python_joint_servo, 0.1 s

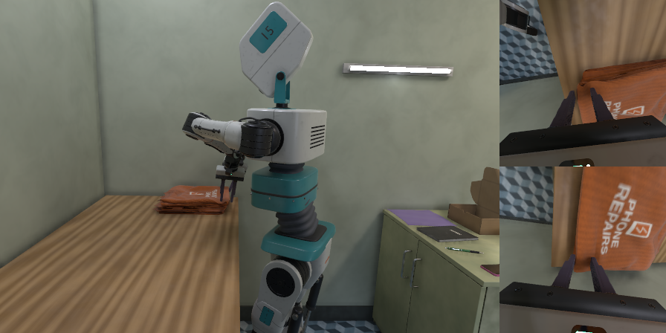R joints 94 67 -115 105 -111 52 -74, 519 -361 73, 38 1 -92, 79 51 33, 38. L joints 95 -17 -114 79 -97 56 43, 410 -192 72, 24 -19 -95, 84 53 10, 38. Torso joints 397. Base. Camera -357 1061 518, 45 -87 -19, -89 -46 3
right.servo_j([1.636, 1.169, -2.005, 1.828, -1.945, 0.906, -1.287])
right.gripper.move(0.038)
left.servo_j([1.655, -0.294, -1.995, 1.380, -1.696, 0.981, 0.744])
left.gripper.move(0.038)
torso.move(0.397)
base.move(0.000, 0.000, 0.000)

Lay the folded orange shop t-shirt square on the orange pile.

right.servo_j([1.660, 1.175, -2.010, 1.838, -1.931, 0.912, -1.291])
left.servo_j([1.674, -0.286, -1.985, 1.396, -1.697, 0.987, 0.752])
